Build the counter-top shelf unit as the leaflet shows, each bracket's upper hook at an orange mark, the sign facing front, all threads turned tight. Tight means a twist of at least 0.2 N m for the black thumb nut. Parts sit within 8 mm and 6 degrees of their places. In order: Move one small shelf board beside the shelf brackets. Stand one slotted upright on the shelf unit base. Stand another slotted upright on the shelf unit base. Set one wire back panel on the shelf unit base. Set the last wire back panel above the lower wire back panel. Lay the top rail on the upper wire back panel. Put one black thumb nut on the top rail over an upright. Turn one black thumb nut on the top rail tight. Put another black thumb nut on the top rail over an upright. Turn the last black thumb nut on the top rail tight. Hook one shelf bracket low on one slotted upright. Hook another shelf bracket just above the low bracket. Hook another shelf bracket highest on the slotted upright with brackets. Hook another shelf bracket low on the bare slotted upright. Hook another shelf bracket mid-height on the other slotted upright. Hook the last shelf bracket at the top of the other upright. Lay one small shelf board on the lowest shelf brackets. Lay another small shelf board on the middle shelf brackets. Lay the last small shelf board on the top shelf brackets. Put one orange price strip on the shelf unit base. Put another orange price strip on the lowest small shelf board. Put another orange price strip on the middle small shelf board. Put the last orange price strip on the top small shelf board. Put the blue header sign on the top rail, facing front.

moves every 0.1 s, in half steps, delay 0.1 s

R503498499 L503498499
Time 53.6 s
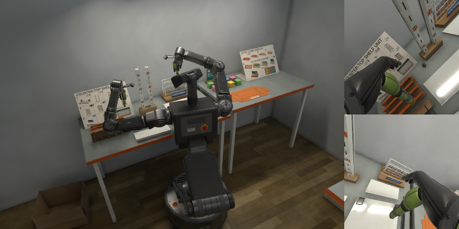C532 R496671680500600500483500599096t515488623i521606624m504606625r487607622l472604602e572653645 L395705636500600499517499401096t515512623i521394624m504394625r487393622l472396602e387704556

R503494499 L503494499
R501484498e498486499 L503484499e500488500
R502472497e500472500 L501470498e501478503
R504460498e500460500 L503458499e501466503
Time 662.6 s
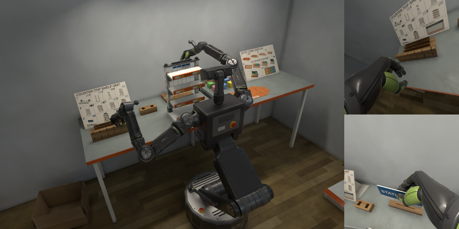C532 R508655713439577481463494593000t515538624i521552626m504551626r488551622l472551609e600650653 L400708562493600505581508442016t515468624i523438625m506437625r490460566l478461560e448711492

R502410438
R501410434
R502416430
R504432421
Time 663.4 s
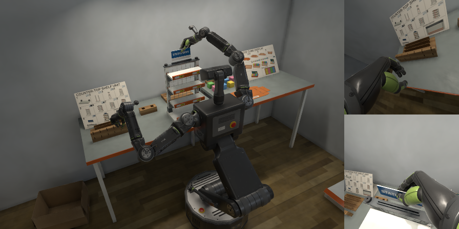C532 R509627681439577481463494593000t515538624i521552626m504551626r488551622l472551609e606634640 L400708562493600505581509442016t515468624i523438625m506437625r490460566l478461560e448711493

hold
hold
hold
hold
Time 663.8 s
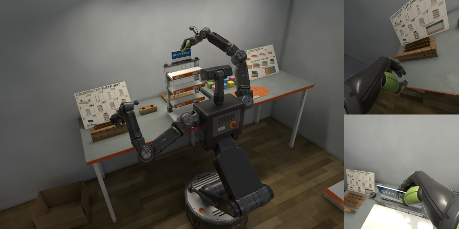C532 R509627680439577480463494593000t515538624i521552626m504551626r488551622l472551609e607634640 L400708562493600505581509442016t515468624i523438625m506437625r490460566l478461560e448711493

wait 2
R502500501502500499500
R502498501504498499500
R502498501
R502500501502498501500
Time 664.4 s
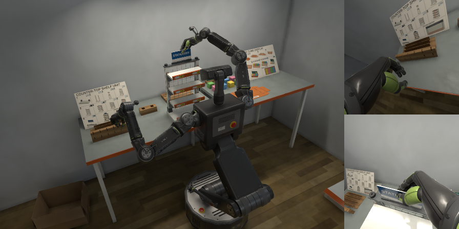C532 R509627680439577481462493592000t515538624i521552626m504551626r488551622l472551609e607634640 L400708562493600505581509442016t515468624i523438625m506437625r490460566l478461560e448711493

R502500501504498501500
R502498501504498501500
R502498501504498501500
R502498501504498501500
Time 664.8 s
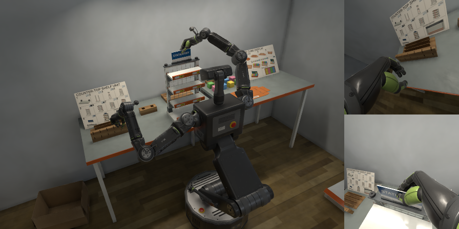C532 R509627680439578482461490592000t515538624i521552626m504551626r488551622l472551609e608634640 L400708562493600505581509442016t515468624i523438625m506437625r490460566l478461560e448711493

R502500501504498501500t502511497
R502500501504498499500
hold
R502500501502498501500
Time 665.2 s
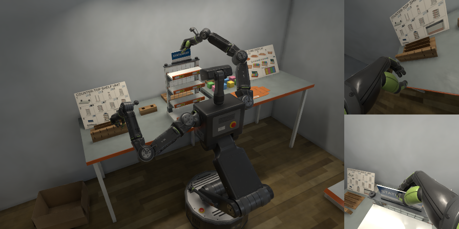C532 R508628680440578484460488591000t516538624i521552626m504551626r488551622l472551609e608634640 L400708562493600505581509442016t515468624i523438625m506437625r490460566l478461560e448711493

R502502501
hold
R501502504
R501502502
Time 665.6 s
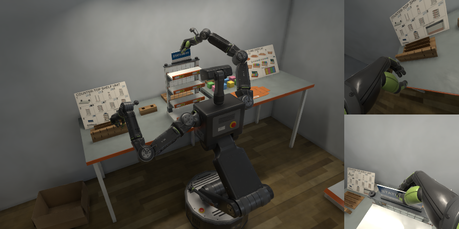C532 R508628680440578484459487590000t516538624i521552626m504551626r488551622l472551609e609635640 L400708562493600505581509442016t515468624i523438625m506437625r490460566l478461560e448711493

R503500497
R505500497
R504500501
R503502505499500502500
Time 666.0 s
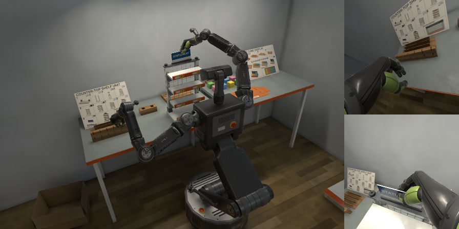C532 R508629679440578484459487590000t516538624i521552626m504551626r488551622l472551609e609635640 L400708562493600505581509442016t515468624i523438625m506437625r490460566l478461560e448711493

R503504503
R504506501499500504500
R504508501
R504508501
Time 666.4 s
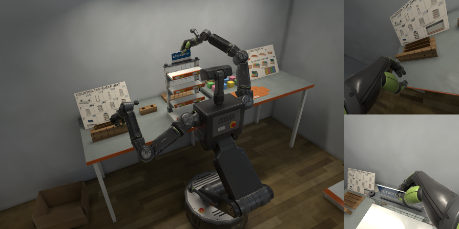C532 R509630679438577484459487590000t516538624i521552626m504551626r488551622l472551609e611636641 L400708562493600505581509442016t515468624i523438625m506437625r490460566l478461560e448711493

R504508501498500501500
R504510501
R504510501
R502506501
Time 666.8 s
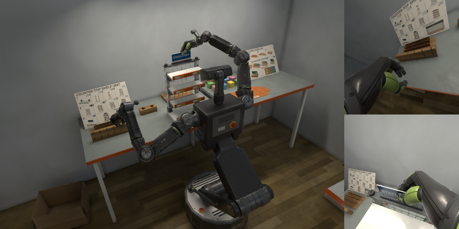C532 R509632680438576483459487590000t516538624i521552626m504551626r488551622l472551609e613637642 L400708562493600505581509442016t515468624i523438625m506437625r490460566l478461560e448711493

hold
R501502502
hold
hold
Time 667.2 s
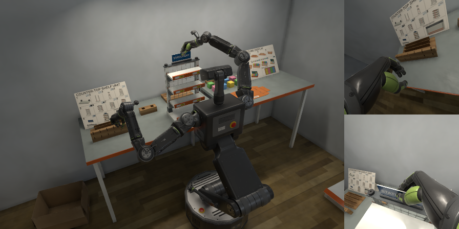C532 R509632680437576483459487590000t516538624i521552626m504551626r488551622l472551609e613637642 L400708562493600505581509442016t515468624i523438625m506437625r490460566l478461560e448711493

hold
R501500504
R500500508
R498502508
Rt500510497m500497498
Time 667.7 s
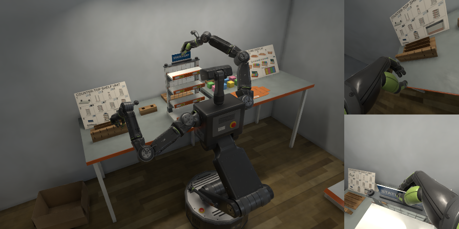C532 R509632680438576483459487591000t516538624i521552626m504551626r488551621l472551609e612637642 L400708562493600505581509442016t515468624i523438625m506437625r490460566l478461560e448711492

hold
Rt500507497i500495498m500498498
Rt500503499i500498499m500499500
Rt500499500i500501500m500501501r500501500l500501500
R501500502t500497500i500503500m500504501r500504500l500504500
Rt500495500i500505500m500506500r500506500l499506500
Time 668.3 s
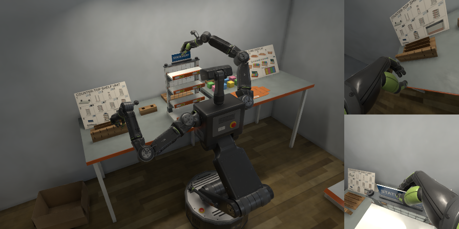C532 R509633681438576483459487590002t516536624i521554626m504552626r488552621l472552609e612637642 L400708562493600505581509442016t515468624i523438625m506437625r490460566l478461560e448711493

Rt499488500i500514500m500513500r500509500l500515500
Rt499488500i500511500m500511499r500509500
Rt499495500r500510500l501508500
Rt500501500l500504500
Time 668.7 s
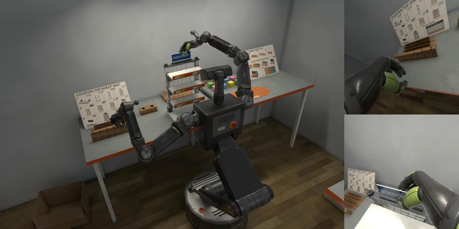C532 R508633681438576483459487590025t515526624i521566626m504565625r488564621l473566609e612637642 L400708562493600505581509442016t515468624i523438625m506437625r490460566l478461560e448711493

Rt500503500
R502496501
R502480501l500501500e490490491
R502462501e481486487
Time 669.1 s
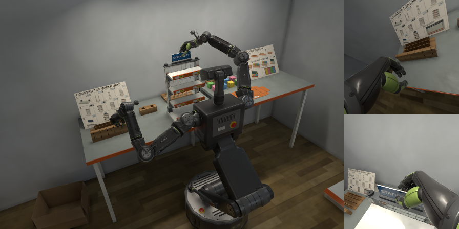C532 R508630681438576483459487590023t515528624i521566626m504565625r488566621l472568609e611636642 L400708562493600505581509442016t515468624i523438625m506437625r490460566l478461560e448711493

R504454501e474488487
R502452501e468490487
R504452501e464490486
R503454497e465488483
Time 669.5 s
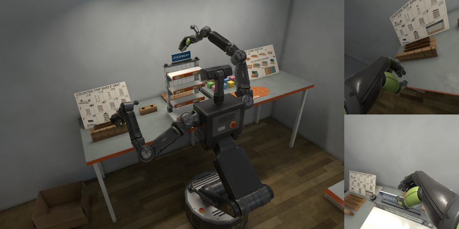C532 R508621681438576483459487590023t515528624i521566626m504565625r488566621l472568609e605634639 L400708562493600505581509442016t515468624i523438625m506437625r490460566l478461560e448711492

R502462476
R500472452
R501484432
R503490420
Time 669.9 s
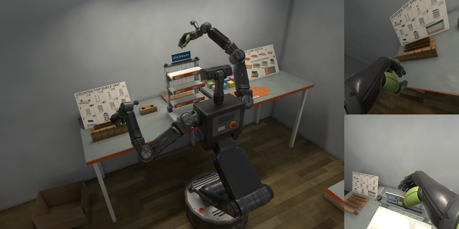C532 R508615671438576483459487590023t515528624i521566626m504565625r488566621l472568609e605630635 L400708562493600505581509442016t515468624i523438625m506437625r490460566l478461560e448711492

R502492416e533478469
R501494419499500502500e528478466
R501496432
R501498451
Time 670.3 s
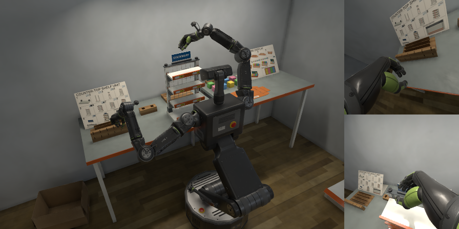C532 R508614654437576483460487591023t515528624i521566626m504565625r488566621l472568609e611626628 L400708562493600505581509442016t515468624i523438625m506437625r490460566l478461560e448711492

R500498475
R502500494
hold
hold
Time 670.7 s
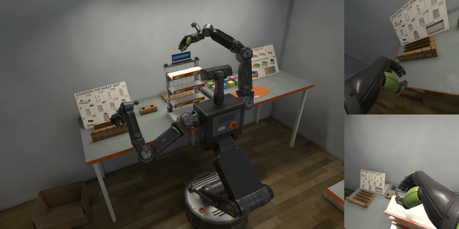C532 R508614650437576483460487591023t515528624i521566626m504565625r488566621l472568609e612625627 L400708562493600505581509442016t515468624i523438625m506437625r490460566l478461560e448711493

hold
hold
R501498504
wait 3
R503500503 B497501497
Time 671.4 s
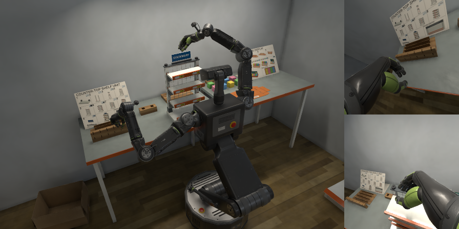C532 R508614651437576483460487591023t515528624i521566626m504565625r488566621l472568609e612625627 L400708562493600505581509442016t515468624i523438625m506437625r490460566l478461560e448711493

B488506489
B475512477
B462518466
B453523458
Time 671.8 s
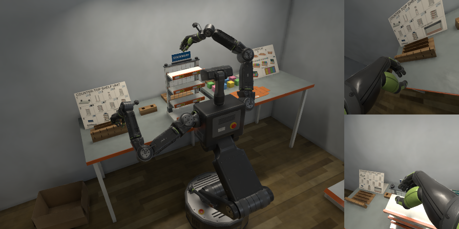C532 R514615645436576486465488593023t515528624i521566626m504565625r488566621l472568609e616625613 L401708562493600505578508437016t515468624i523438625m506437625r490460566l478461560e444711489

B448526452
B447526451
B449525453
B455522458
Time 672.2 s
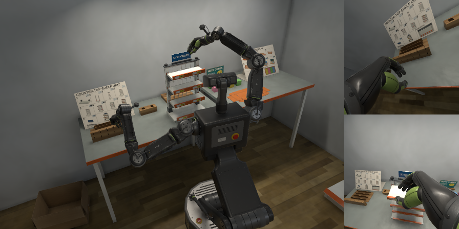C532 R525614623435576496479487597023t515528624i521566626m504565625r488566621l472568609e622625580 L402708559494600507568509427016t515468624i523438625m506437625r490460566l478461560e434711481

B464518466
B475512477
B488505489
hold
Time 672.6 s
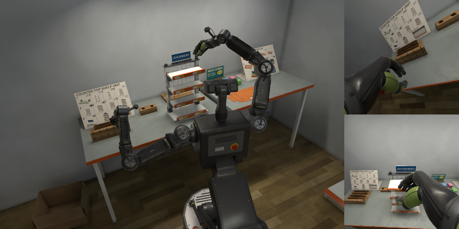C532 R530614613435576501486487598023t515528624i521566626m504565625r488566621l472568609e624626563 L402708558495600507562509422016t515468624i523438625m506437625r490460566l478461560e429710479

hold
hold
hold
hold
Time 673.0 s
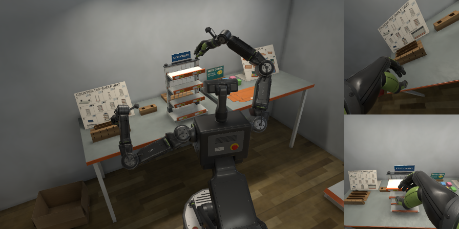C532 R531614615435576501486487598023t515528624i521566626m504565625r488566621l472568609e624625563 L403708559495600507562508422016t515468624i523438625m506437625r490460566l478461560e429711479

hold
hold
hold
R500514510508500496500t500505500i500494500m500495500r500496500l500495500
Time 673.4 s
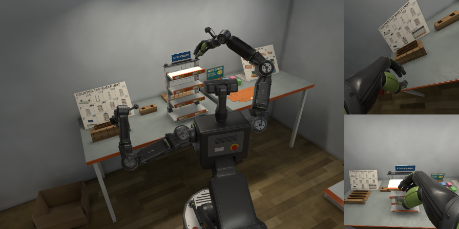C532 R531614614435576501486487598023t515528624i521566626m504565625r488566621l472568609e624625563 L402708558495600507562509422016t515468624i523438625m506437625r490460566l478461560e429711479

R496530516516502492500
R495546524524504489500i500494500m500495500r500496500l500495500
R495556530530504487500t500504500i500494500m500495500r500496500l500495500
R495562534534504485500t500504500m500495500r500496500l500495500
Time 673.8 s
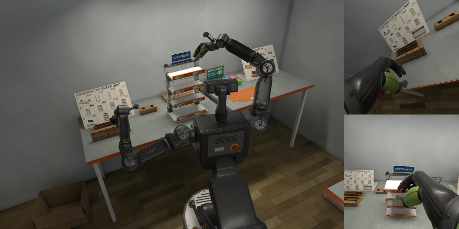C532 R530622618440579513487474596012t515533624i521560626m504560625r488562621l472563609e627626563 L402708558495600507562509422016t515468624i523438625m506437625r490460566l478461560e429711479

R495562534534504485500r500496500e508506506
R493562534534504485500t500501499i500498499m500499499r500496500e504508512
R493562534534504485500t500505498i499496498m500498499e498508516
R493564534534504485500t500501500i500499500m500499500
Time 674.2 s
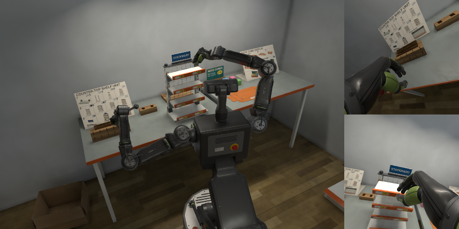C532 R528637627451579538485450585004t516537623i521555625m504556625r488557621l472558609e628627565 L402708558495600507562509422016t515468624i523438625m506437625r490460566l478461560e429711479

R493564534534504485500t500505499i500498499m500498500
R493564534534504485500t500507498i500497499m500498499
R493564534534504485500t501509497i500496498m500498499
R493562534532504485500
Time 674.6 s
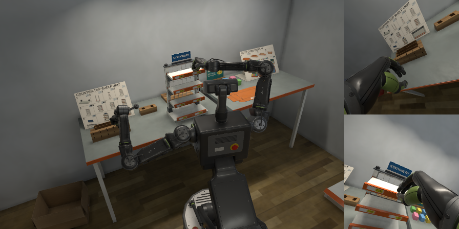C532 R527649634459573555481434573000t515541623i521553624m504554624r488556621l472558609e624628568 L402708558495600507562509422016t515468624i523438625m506437625r490460566l478461560e429711479

R493558532532502487500t500501500i500499500m500500501e471516531
R495548526526502489500t500497501i500501500m500502501
R496534518518502492500
R500516510510502496500t500496502i500502501
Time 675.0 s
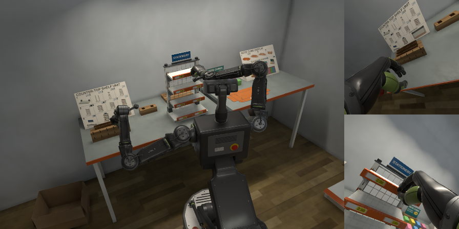C532 R525661641467563570476423558000t515541623i521554624m504554625r488556621l472558609e619632574 L402708559495600507562509422016t515468624i523438625m506437625r490460566l478461560e429711479

hold
hold
hold
hold
R498496506
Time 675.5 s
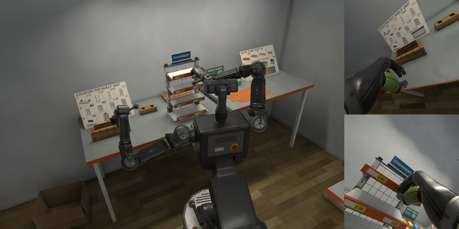C532 R525662642468561572475421556002t515538625i521556626m504555625r488556621l472558609e619632574 L402708558495600507562509422016t515468624i523438625m506437625r490460566l478461560e429711479

R494494512
R492494514
R492496512
R496496508
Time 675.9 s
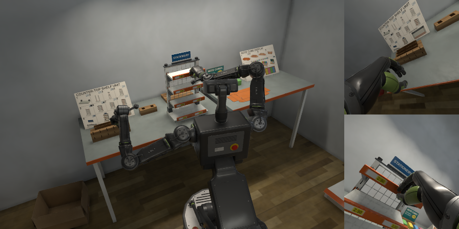C532 R523661645468562572475421557002t515538625i521556626m504555625r488556621l472558609e617633575 L402708558495600507562509422016t515468624i523438625m506437625r490460566l478461560e429711479

hold
R502498500
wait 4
R502498502
R500498504
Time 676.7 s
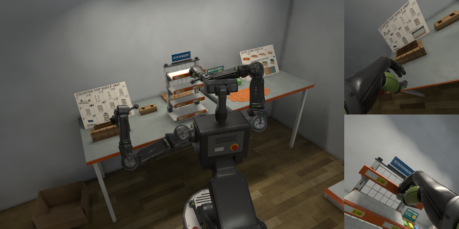C532 R523661645468561572475421556002t515538625i521556626m504555625r488556621l472558609e617633576 L402708558495600507562509422016t515468624i523438625m506437625r490460566l478461560e429711479

R500500506
hold
R502498504
R500498504
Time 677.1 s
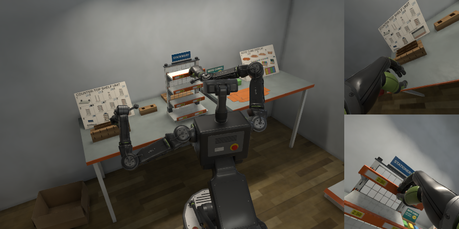C532 R522661645468562572475421556002t515538625i521556626m504555625r488556621l472558609e616633576 L402708558495600507562509422016t515468624i523438625m506437625r490460566l478461560e429711479

R500500504
R500500504
R502498504
R502498504
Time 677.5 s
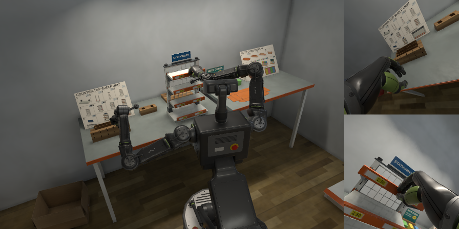C532 R522661646468562572475421556002t515538625i521555625m504555625r488556621l472558609e616633576 L402708558495600507562509422016t515468624i523438625m506437625r490460566l478461560e429711479

R500498506e494496498
Ri500501500m500501501e494496498
R500498504
R502500502i500502500m499502501
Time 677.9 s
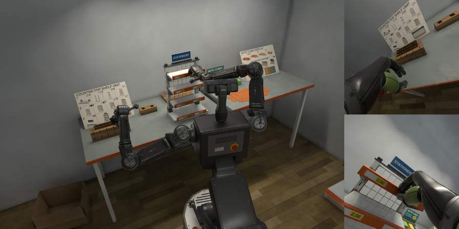C532 R522661647468561572475421556001t515538625i521554625m504554625r488556621l472558609e615633576 L402708558495600507562509422016t515468624i523438625m506437625r490460566l478461560e429711479

hold
hold
Ri500502501m500503501
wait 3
R504500500
R506498496
R508496490m500502501
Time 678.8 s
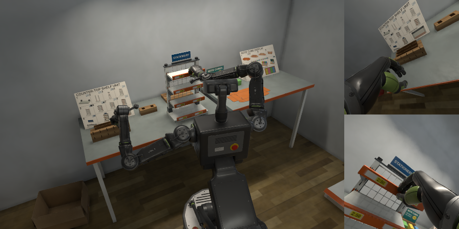C532 R522661646468561572476421556004t515538625i521557626m504557626r488556621l472558609e616633576 L402708558495600507562509422016t515468624i523438625m506437625r490460566l478461560e429711479

R512492480i500499500m500499500
R517486466
R521478456
R521478456500498500500e521480468
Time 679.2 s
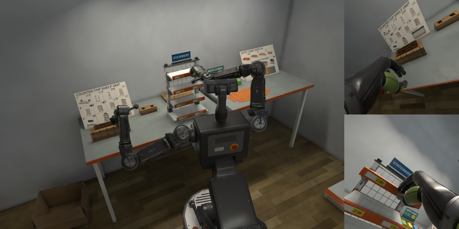C532 R526657638468561572475421556003t515538625i521556626m504556626r488556621l472558609e620631573 L402708558495600507562509422016t515468624i523438625m506437625r490460566l478461560e429711479

R517482462
R512490478500500500500
hold
hold
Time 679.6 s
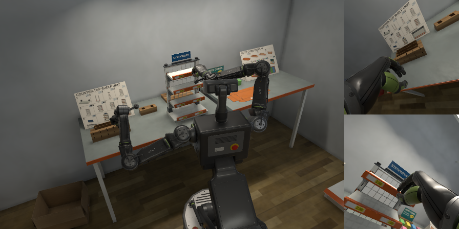C532 R527656634468561572475421556003t515538625i521556626m504556626r488556621l472558609e623628569 L402708558495600507562509422016t515468624i523438625m506437625r490460566l478461560e429711479

hold
R514496484t500495500i500505500m500505500r500506500l500505500e514504500
R525490463t500483500i500517500m500517500r500512500l500515500e532506495
R533486451t500477500i500518500m500523500r500519500l500521500e538500485
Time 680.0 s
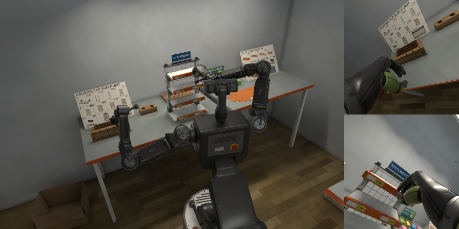C532 R530655630468561572475421556013t515533625i521561626m504561626r488561621l472563609e626629568 L402708558495600507562508422016t515468624i523438625m506437625r490460566l478461560e429711479

R535486449i500518500e538502485
R531486453r500512500l500510500e536506491
R527490461r500507500l500504500e528506489
R516494480
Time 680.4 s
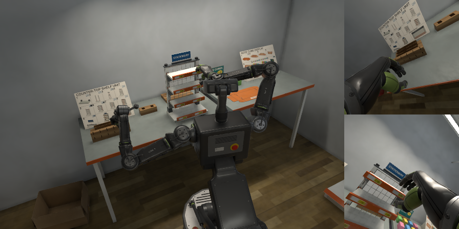C532 R537652619468561572475421556050t515514625i521579626m504580626r488579621l472581609e635630565 L402708558495600507562509422016t515468624i523438625m506437625r490460566l478461560e429711479

Rl500501500
hold
R502500502
hold
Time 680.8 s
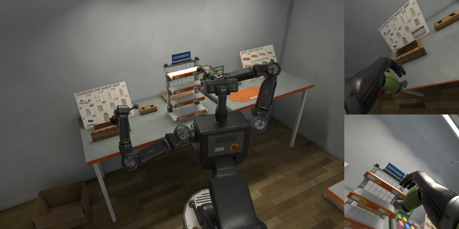C532 R537652619468561572475421556050t515514625i521579626m504580626r488580621l472582609e635630565 L402708558495600507562509422016t515468624i523438625m506437625r490460566l478461560e429711479

hold
hold
hold
hold
